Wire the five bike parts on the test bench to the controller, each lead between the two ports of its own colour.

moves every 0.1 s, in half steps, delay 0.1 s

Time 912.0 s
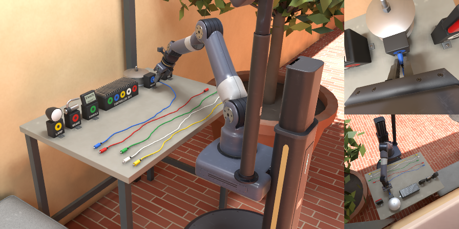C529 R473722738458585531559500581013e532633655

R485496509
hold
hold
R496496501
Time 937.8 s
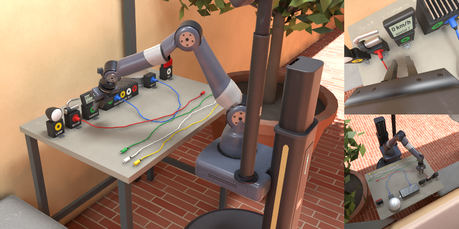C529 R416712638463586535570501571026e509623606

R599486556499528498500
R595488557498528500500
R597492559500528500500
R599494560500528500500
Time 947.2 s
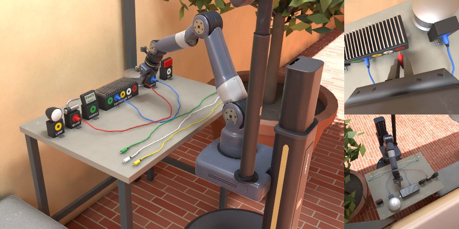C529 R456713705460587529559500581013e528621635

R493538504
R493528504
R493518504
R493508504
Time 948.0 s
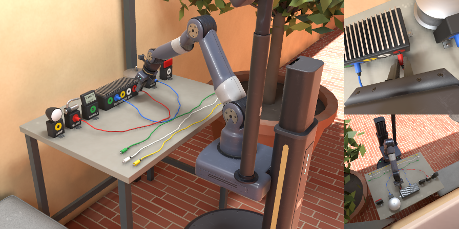C529 R452723708460587529558500581013e523626640

R483496512
R483496512
R485496511
hold
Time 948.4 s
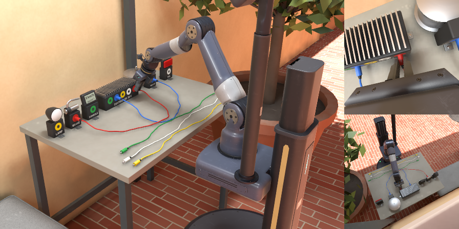C529 R450723709461588528558501581013e521628641

R485496511
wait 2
R492496506
R500496502
R502496499
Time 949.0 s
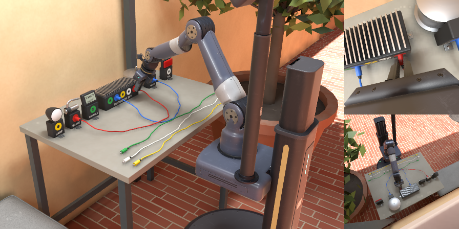C529 R450723709461588528558500581013e521628641

R505496497
R505496497
hold
hold
R505496497500500500513
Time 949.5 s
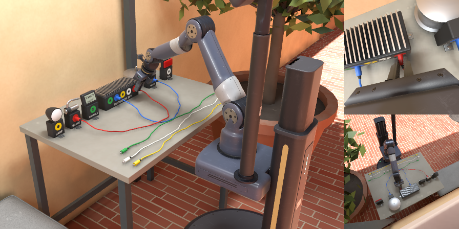C529 R450723709459587529558500581013e522627641

hold
hold
hold
hold
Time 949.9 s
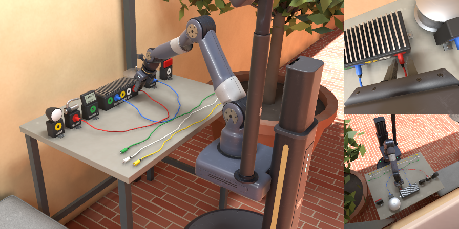C529 R451722709460587529558500581026e522626640

hold
R509484488
R515466475
R518456453500492500500
R519460433500480500500
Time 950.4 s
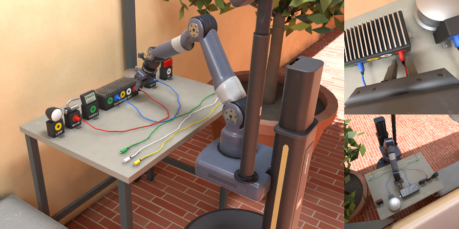C529 R452719706459587529558500581026e524624638

R516466419500472500500
R512470410500466500500
R509476405500462500500
R508482401500462500500
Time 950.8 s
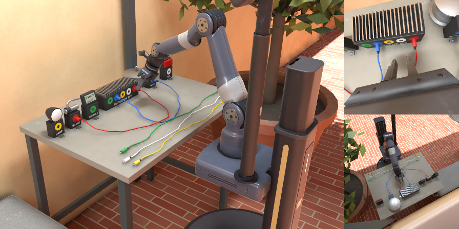C529 R455712690455587521542500591026e532616628

R508488403498462500500
R505490404498464500500
R504492402500464500500
R501496403500462500500
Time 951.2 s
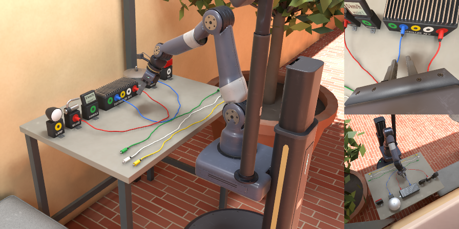C529 R456709668451587508515500599026e537612619

R501498403498462500500
R500500401498462500500
R499502403500464500500
R499504403500464498500
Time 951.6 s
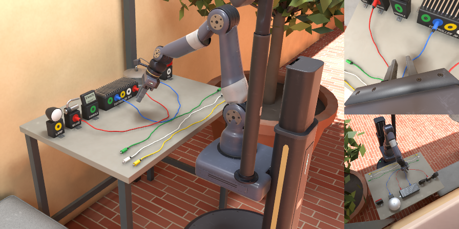C529 R456709647451587494487499599026e541609612

R498504403500464500500
R496506402498462500500
R497510406498462500500
R495512404498462500500
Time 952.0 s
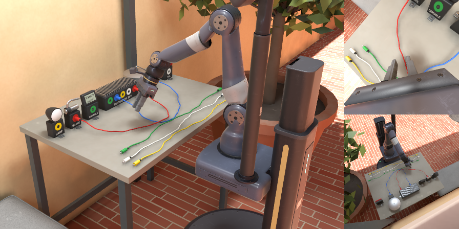C529 R455710626455587481460499592026e541609608

R495512404500464500500
R493514405500464500500
R491518405500464500500
R489522411498464500500
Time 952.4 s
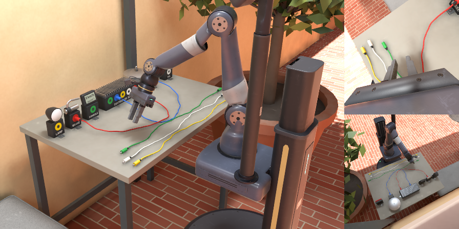C529 R454713605462588470436499577026e538609605

R489526419498468500500
R489526435500478500500
R489524454500488500500
R489520470
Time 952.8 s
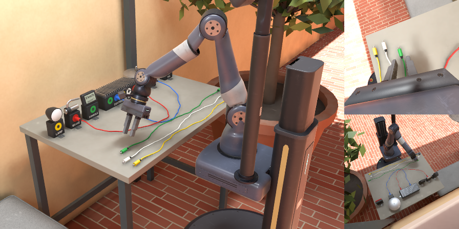C529 R451719587471588462420499561026e530612602

R495510486
hold
hold
hold
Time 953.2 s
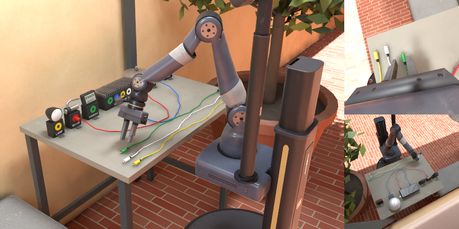C529 R449721583471588462419500559026e526613601

hold
hold
R501500502
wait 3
R497520497
R491540494500502502500
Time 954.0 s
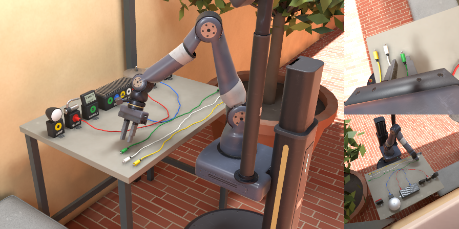C529 R449722583471588462419499559026e526613601

R493546494
R497538497500500500500
R499526498
R500518500
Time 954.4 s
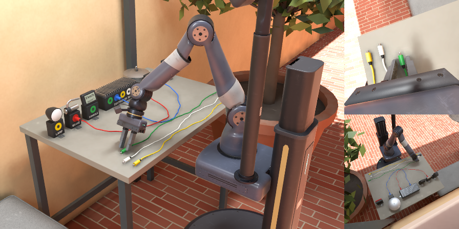C529 R447731582471588462420500560026e519616601

R502510500
hold
R502502500500500500474
hold
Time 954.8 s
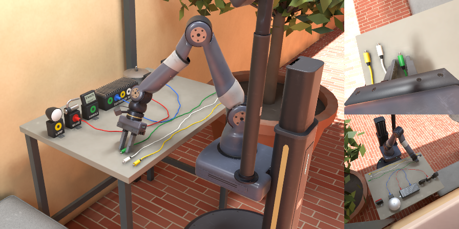C529 R447732582471587461420499560026e517617601

hold
hold
hold
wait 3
R500486506500504500500
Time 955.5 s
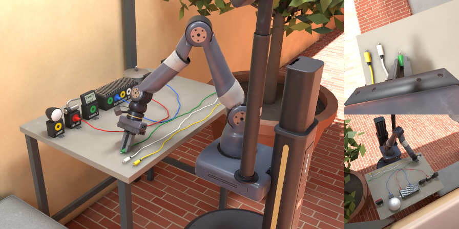C529 R447732582471587461420500560013e518617601

R500466510500508500500
R499452514500518500500
R497448522500528500500
R494448533500536500500
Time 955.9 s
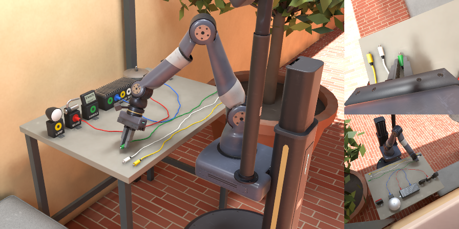C529 R447727584468587463424500565013e522615601

R489452543500538500500
R484458549501538502500
R481466553501538502500
R480472555500538500500
